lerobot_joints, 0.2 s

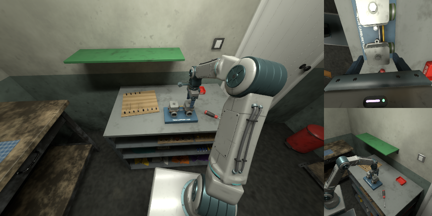R joints 13 30 24 94 -13 59 94, 586 40 152, 0 0 -100, 98 18 0, 80. Torso joints 509. Camera 3 161 672, 69 9 -72, 13 -99 0
{"j1.pos": 13.0, "j2.pos": 29.6, "j3.pos": 23.9, "j4.pos": 94.1, "j5.pos": -13.5, "j6.pos": 59.2, "j7.pos": 94.4, "grip.pos": 72, "t1.pos": 509.3}

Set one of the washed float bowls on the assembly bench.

{"j1.pos": 13.2, "j2.pos": 30.7, "j3.pos": 24.0, "j4.pos": 95.1, "j5.pos": -14.3, "j6.pos": 57.4, "j7.pos": 95.1, "grip.pos": 72, "t1.pos": 509.0}
